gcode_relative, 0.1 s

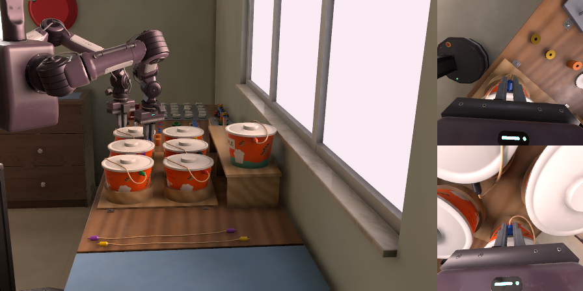R 515 -90 121, 1 12 -99, -100 8 0, 12. L 533 115 120, 0 2 -100, 100 -7 0, 12. Base. Camera -658 -1587 644, 70 66 -28, 69 -72 2

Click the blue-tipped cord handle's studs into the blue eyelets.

T1 G91 G1 X0.7 Y4.1 Z1.0 A0.3 B-0.1 C0.2 S7.6
T2 G91 G1 X-0.2 Y-3.3 Z0.6 A-0.6 B0.1 C-0.4 S7.6
